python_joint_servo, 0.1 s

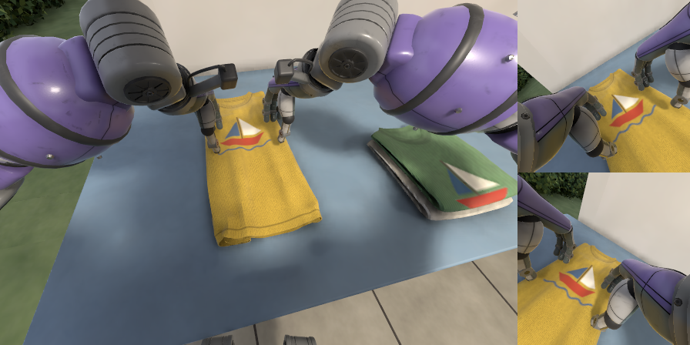R joints 114 39 -70 115 60 -77 57, 544 -36 55, -4 13 -99, 95 33 0, 55, tips 15 12 124, 21 82 125, 4 82 126, -12 82 122. L joints 103 40 -57 127 48 -102 78, 516 88 54, 1 -14 -99, -99 -12 0, 54, tips 15 -12 124, 21 -82 125, 4 -81 125, -12 -82 122. Torso joints 251. Base. Head 0 52. Camera 206 0 325, 62 0 -79, 0 -100 0
right.servo_j([1.998, 0.684, -1.219, 2.008, 1.048, -1.349, 0.991])
right.gripper.move(0.055)
right.move_thumb(0.015, 0.012, 0.124)
right.move_index(0.021, 0.082, 0.125)
right.move_middle(0.004, 0.082, 0.126)
right.move_ring(-0.012, 0.082, 0.122)
left.servo_j([1.799, 0.692, -0.996, 2.213, 0.831, -1.774, 1.365])
left.gripper.move(0.054)
left.move_thumb(0.015, -0.012, 0.124)
left.move_index(0.021, -0.082, 0.125)
left.move_middle(0.004, -0.081, 0.125)
left.move_ring(-0.012, -0.082, 0.122)
torso.move(0.251)
base.move(0.000, 0.000, 0.000)
head.move(-0.001, 0.907)

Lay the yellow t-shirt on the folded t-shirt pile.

right.servo_j([1.990, 0.683, -1.223, 2.009, 1.039, -1.344, 0.991])
right.move_ring(-0.012, 0.082, 0.121)
left.servo_j([1.793, 0.690, -1.002, 2.212, 0.822, -1.769, 1.365])
left.move_middle(0.004, -0.082, 0.125)
left.move_ring(-0.012, -0.083, 0.122)
